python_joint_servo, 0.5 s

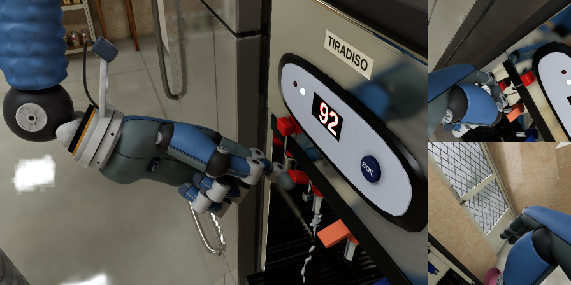R joints 115 36 20 107 -29 32 39, 764 -216 1194, 28 75 -60, 91 -41 -8, 154, tips 26 -17 196, 37 167 199, 7 168 200, -22 168 194. L joints 102 -2 18 94 44 62 83, 823 216 1107, 93 -17 -31, 1 -87 49, 0, tips 56 -124 151, 48 -176 193, 9 -65 104, -18 -60 95. Torso joints 580. Camera 958 -139 1497, -40 70 -60, 88 47 -4
right.servo_j([2.002, 0.630, 0.352, 1.875, -0.514, 0.560, 0.688])
right.gripper.move(0.154)
right.move_thumb(0.026, -0.017, 0.196)
right.move_index(0.037, 0.167, 0.199)
right.move_middle(0.007, 0.168, 0.200)
right.move_ring(-0.022, 0.168, 0.194)
left.servo_j([1.779, -0.042, 0.321, 1.642, 0.761, 1.077, 1.445])
left.gripper.move(0.000)
left.move_thumb(0.056, -0.124, 0.151)
left.move_index(0.048, -0.176, 0.193)
left.move_middle(0.009, -0.065, 0.104)
left.move_ring(-0.018, -0.060, 0.095)
torso.move(0.580)

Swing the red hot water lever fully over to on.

right.servo_j([2.003, 0.632, 0.351, 1.877, -0.514, 0.562, 0.687])
left.servo_j([1.777, -0.058, 0.320, 1.667, 0.765, 1.108, 1.448])
left.move_thumb(0.056, -0.124, 0.152)
left.move_index(0.055, -0.175, 0.194)
left.move_middle(0.009, -0.065, 0.103)
